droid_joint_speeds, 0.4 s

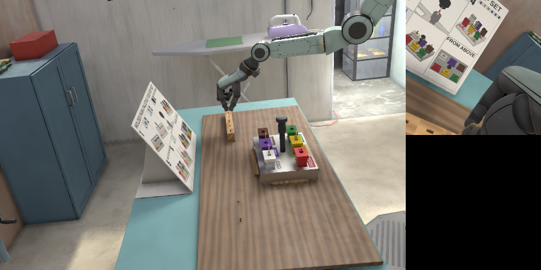R joints -7 28 57 6 -42 -8, 773 121 117, 10 2 -99, 97 22 10, 0, tips 19 46 148, 22 63 150, 7 52 89, -13 48 79. Torso joints 827. Base. Camera 205 1487 724, 41 -80 -44, -91 -40 -12

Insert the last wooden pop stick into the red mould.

[0.00, -0.04, 0.27, -0.02, -0.23, 0.03, 1.00, 0.002, 0.008, -0.003, 0.003, -0.011, -0.003, 0.002, 0.000, -0.014, 0.000, 0.000, -0.010, 0.000, 0.000, 0.000, 0.000]
